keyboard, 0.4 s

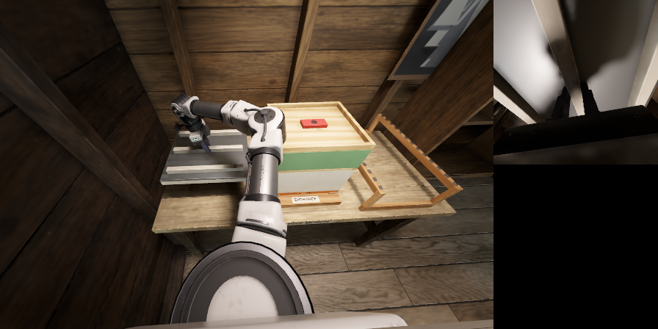R -179 531 561, 25 97 1, -5 0 100, 22. Base. Camera 731, 0 76 65, 100 0 0

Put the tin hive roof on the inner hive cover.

> a1 r30 x22
